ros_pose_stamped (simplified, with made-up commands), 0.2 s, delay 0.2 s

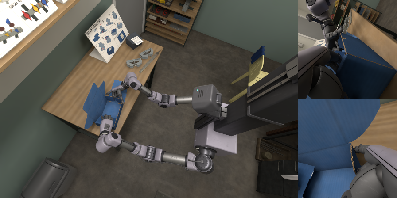R 701 -49 879, -12 80 -58, 96 -5 -27, 96, tips 26 -30 115, 29 135 105, 5 40 64, -11 38 58, -27 36 54. L 697 131 876, 49 -25 -83, 9 97 -24, 57, tips 15 -15 125, 25 -91 126, 5 -84 125, -14 -84 122, -35 -81 111. Base. Camera 429 355 1940, 3 -43 -90, -96 -27 10
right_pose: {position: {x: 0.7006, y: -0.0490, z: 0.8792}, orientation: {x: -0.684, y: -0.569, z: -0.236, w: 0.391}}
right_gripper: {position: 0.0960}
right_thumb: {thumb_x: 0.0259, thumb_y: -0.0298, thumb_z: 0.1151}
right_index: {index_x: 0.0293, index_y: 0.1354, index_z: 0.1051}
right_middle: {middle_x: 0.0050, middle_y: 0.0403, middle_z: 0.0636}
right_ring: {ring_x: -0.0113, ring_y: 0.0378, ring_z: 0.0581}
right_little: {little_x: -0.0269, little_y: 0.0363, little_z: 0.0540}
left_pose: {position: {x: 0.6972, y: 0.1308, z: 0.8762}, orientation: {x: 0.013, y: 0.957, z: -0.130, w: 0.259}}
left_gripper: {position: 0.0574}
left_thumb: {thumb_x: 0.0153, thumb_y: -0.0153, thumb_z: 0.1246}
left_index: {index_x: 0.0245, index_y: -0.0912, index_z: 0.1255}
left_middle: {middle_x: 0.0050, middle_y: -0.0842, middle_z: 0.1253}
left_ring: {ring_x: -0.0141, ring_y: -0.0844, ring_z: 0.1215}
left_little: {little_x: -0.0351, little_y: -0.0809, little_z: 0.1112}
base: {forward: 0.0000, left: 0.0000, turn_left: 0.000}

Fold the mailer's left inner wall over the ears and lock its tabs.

right_pose: {position: {x: 0.6993, y: -0.0476, z: 0.8730}, orientation: {x: -0.684, y: -0.570, z: -0.239, w: 0.387}}
right_gripper: {position: 0.0930}
right_thumb: {thumb_x: 0.0189, thumb_y: -0.0318, thumb_z: 0.1131}
right_index: {index_x: 0.0296, index_y: 0.1348, index_z: 0.1064}
right_middle: {middle_x: 0.0050, middle_y: 0.0403, middle_z: 0.0629}
right_ring: {ring_x: -0.0108, ring_y: 0.0375, ring_z: 0.0589}
right_little: {little_x: -0.0271, little_y: 0.0358, little_z: 0.0545}
left_pose: {position: {x: 0.6974, y: 0.1320, z: 0.8746}, orientation: {x: 0.008, y: 0.959, z: -0.114, w: 0.258}}
left_gripper: {position: 0.0360}
left_thumb: {thumb_x: 0.0153, thumb_y: -0.0211, thumb_z: 0.1240}
left_index: {index_x: 0.0244, index_y: -0.0839, index_z: 0.1254}
left_middle: {middle_x: 0.0050, middle_y: -0.0793, middle_z: 0.1248}
left_ring: {ring_x: -0.0139, ring_y: -0.0786, ring_z: 0.1215}
left_little: {little_x: -0.0351, little_y: -0.0790, little_z: 0.1092}
base: {forward: 0.0000, left: 0.0002, turn_left: 0.000}
